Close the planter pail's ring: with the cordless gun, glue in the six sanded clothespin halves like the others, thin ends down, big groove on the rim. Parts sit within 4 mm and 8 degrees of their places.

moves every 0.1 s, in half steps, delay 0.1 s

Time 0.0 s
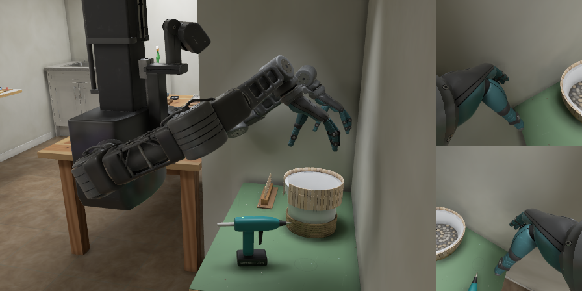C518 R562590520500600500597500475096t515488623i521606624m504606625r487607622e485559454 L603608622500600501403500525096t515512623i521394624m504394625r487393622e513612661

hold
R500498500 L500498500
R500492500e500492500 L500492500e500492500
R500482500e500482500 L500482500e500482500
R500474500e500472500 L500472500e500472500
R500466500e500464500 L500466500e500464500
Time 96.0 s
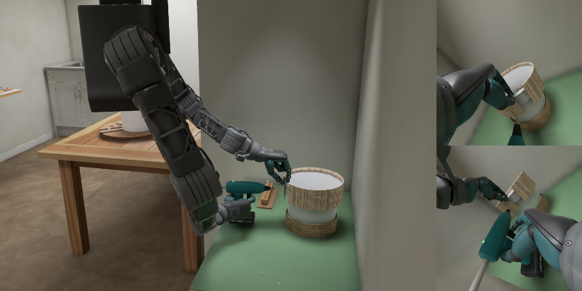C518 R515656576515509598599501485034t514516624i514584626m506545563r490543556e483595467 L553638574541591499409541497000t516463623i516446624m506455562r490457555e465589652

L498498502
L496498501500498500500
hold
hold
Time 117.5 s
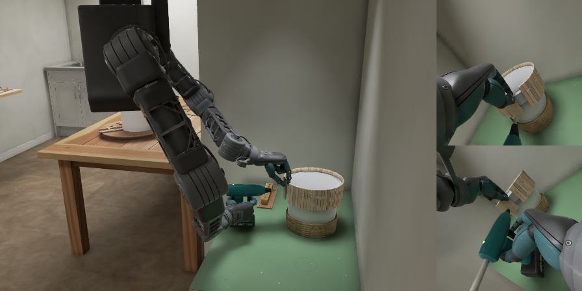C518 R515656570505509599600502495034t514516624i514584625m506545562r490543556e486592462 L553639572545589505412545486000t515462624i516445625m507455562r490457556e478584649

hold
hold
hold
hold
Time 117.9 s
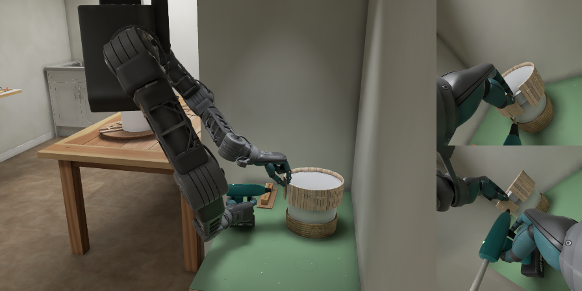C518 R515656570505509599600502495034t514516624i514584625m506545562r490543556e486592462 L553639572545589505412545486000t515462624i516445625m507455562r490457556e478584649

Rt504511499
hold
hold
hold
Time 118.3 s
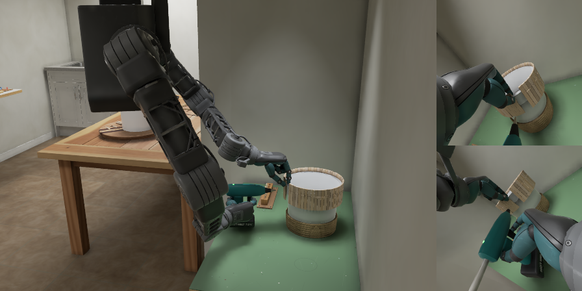C518 R515656570505509599600502495034t515516624i514584625m506545562r490543556e486592462 L553639572545589505412545486000t515462624i516445625m507455562r490457556e478584649

hold
hold
hold
hold
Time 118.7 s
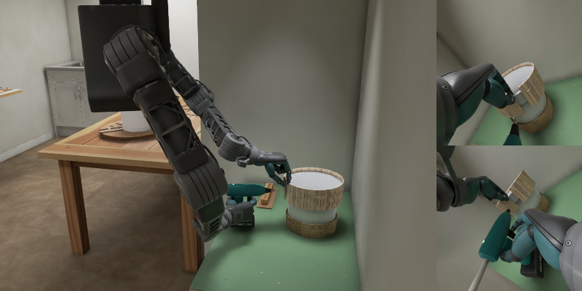C518 R515656570505509599600502495034t515516624i514584625m506545562r490543556e486592462 L553639572545589505412545486000t515462624i516445625m507455562r490457556e478584649

hold
hold
hold
hold
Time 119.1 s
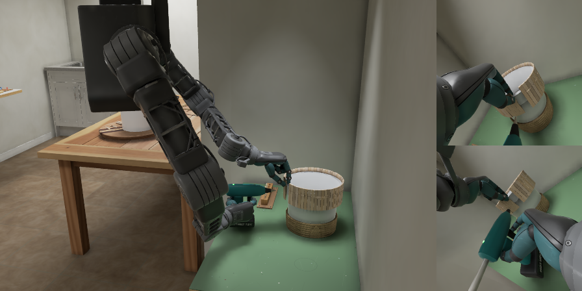C518 R515656570505509599600502495034t515516624i514584625m506545562r490543556e486592462 L553639572545589505412545486000t515462624i516445625m507455562r490457556e478584649

hold
hold
hold
L505500505
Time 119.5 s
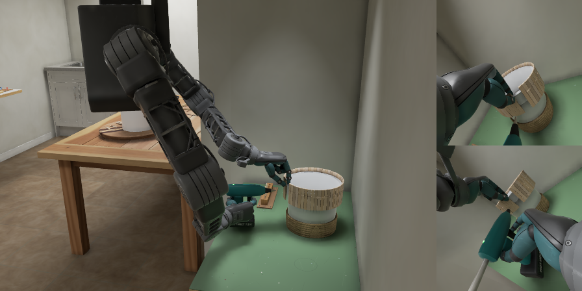C518 R515656570505509599600502495034t515516624i514584625m506545562r490543556e486592462 L553639572545589505412545486000t515462624i516445625m507455562r490457556e478584649

L501498506
L499498504
L499498504
L499498504
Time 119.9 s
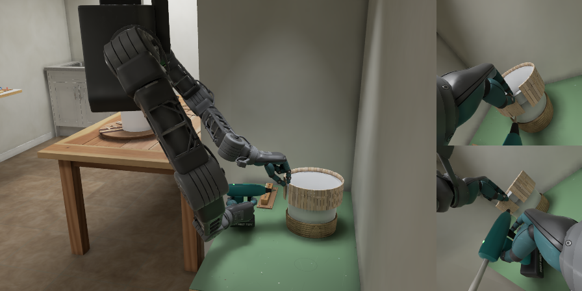C518 R516656570505509599600502495034t515516624i514584625m506545562r490543556e486592462 L553639572546589505412546486000t516461624i516444625m507455562r490457556e478584649

hold
hold
R500498500
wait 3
L500500502500500500500t499487495
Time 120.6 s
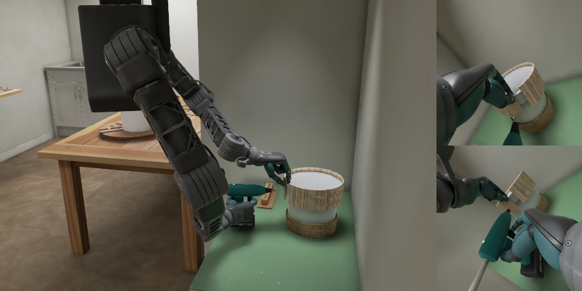C518 R516656570505509599600502495034t515516624i514584625m506545562r490543556e486592462 L553639572546589505412546486000t516461624i516444625m507455562r490457556e478584649

hold
hold
hold
L500500500500500500500
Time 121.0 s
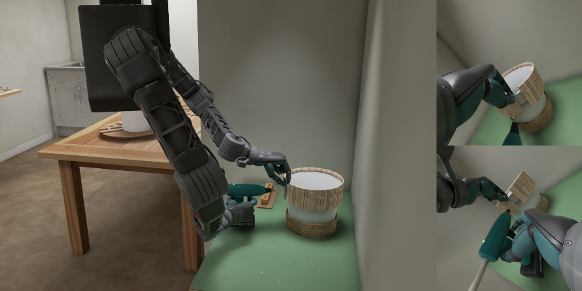C518 R516656570505509599600502495034t515516624i514584625m506545562r490543556e486592462 L553639572546589505412546486000t515460624i516444625m507455562r490457556e478584649

hold
hold
hold
Lt500491497i502510496
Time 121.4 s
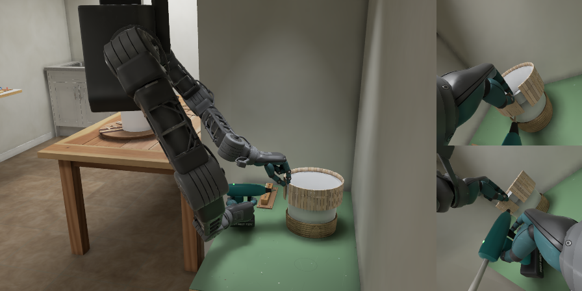C518 R516656570505509599600502495034t515516624i514584625m506545562r490543556e486592462 L553639572545589505412546486000t515460624i516444625m507455562r490457556e478584649

Lt500498499i500503499
Lt500501500i500499500
Lt500504500i500497500
Rt502510499 Li500497500
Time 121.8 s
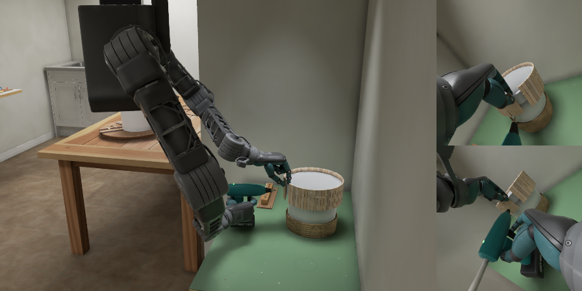C518 R516656570505509599600502495034t515516624i514584625m506545562r490543556e486592462 L553639572545589505412546486000t515461624i516443626m507455562r490457556e478584649

hold
L500496502t500503500i499497500m500500502r500501501
L500480502502498500500t500503501r500501505
L501464504t500503501m500501507r500503507
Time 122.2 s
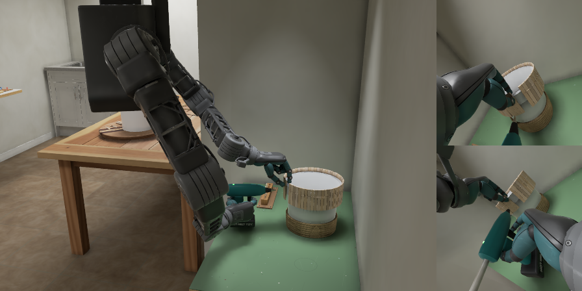C518 R516656570505509599600502495034t514516624i514584625m506545562r490543556e486592462 L553639572545589505412546486002t515465624i516439626m507455563r490457556e478584649

L501456504m500501504r500502507
R502498500 L500458510500502502500t501504500i500497500m499501507r500501505
R504496497500498500500 L498470521500508508500i500498500m499500505
R505494493500496500500 L495482536501514514500t500503500m500500505e496464550
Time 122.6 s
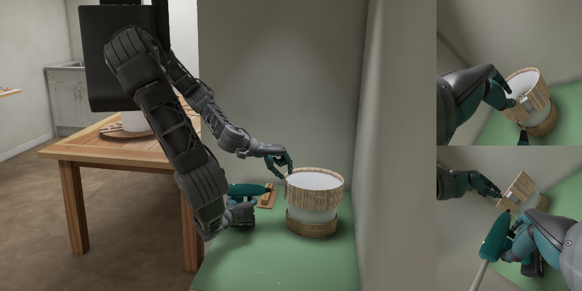C518 R516656570505509599600502495034t514516624i514584625m506545562r490543556e486592462 L553632573545589506412546486006t514468625i515438626m507456568r490460564e478582652

R506494491500496500500 L492492553502518520500r500500501e491450565
R506494491500496500500 L492496563503522526500
R506494491500496500500 L491496569502524528500
R506494491500496500500 L491494569502526528500
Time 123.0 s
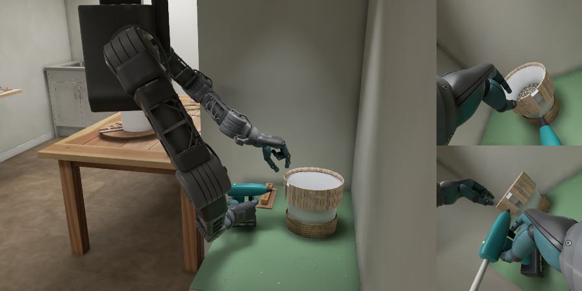C518 R516655568502509600600502497034t514516624i514584625m506545562r490543556e488590460 L551629583533595502405533498010t515471624i515435626m507457574r490460566e476573664

R506494489500496502500 L489496569502526528500
R506492491500494502500 L491498569502524528500
R506494491500494500500 L491506567501522526500
R506494491 L493518567502518522500
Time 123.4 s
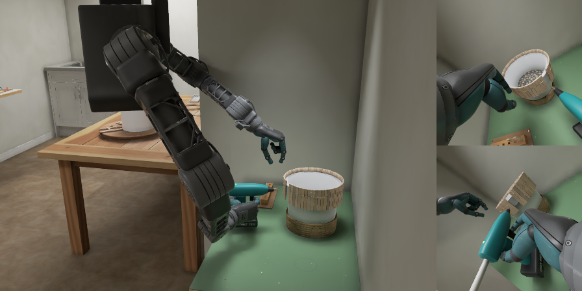C518 R518654566499509600600503501034t514516624i514584625m506545562r490543556e489588458 L548628597513599499402513516010t515471625i515435626m507457574r490460566e471559677

R506494489500496500500 L491538567501512516500e482466524
R497498507500500500500 L500500500500500500500
hold
L498502502
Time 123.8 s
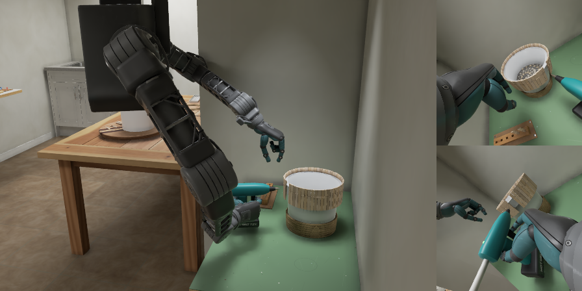C518 R518653565497510599600503503034t514516624i514584625m506545562r490543556e490586456 L547629602507600499402507521010t515471625i515435626m507457574r490460566e469556679

hold
hold
hold
Le485520497
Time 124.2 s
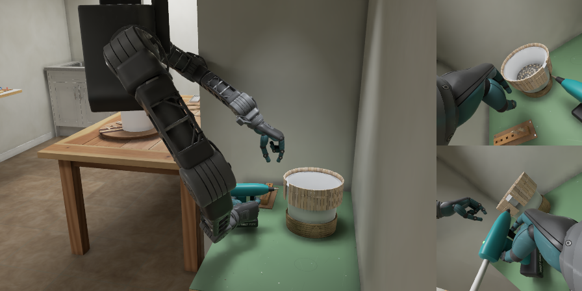C518 R518653565498510599600503502034t514515624i514584625m506545562r490543556e490587457 L547629602507600499402507521010t515471625i515435626m507457574r490460566e469556679

Le474538493
Le467546490
L502498500e469546488
Le468546484
